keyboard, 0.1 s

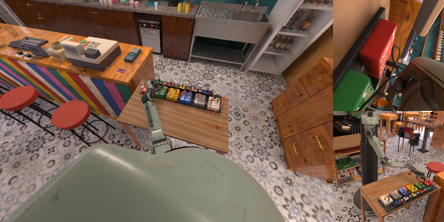R -67 684 720, 66 34 67, -71 0 70, 0, tips 22 42 128, 25 67 131, 8 53 76, -13 51 68. Base. Head 38 57. Camera 772, 0 84 55, 100 0 0

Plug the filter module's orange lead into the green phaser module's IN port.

> f3
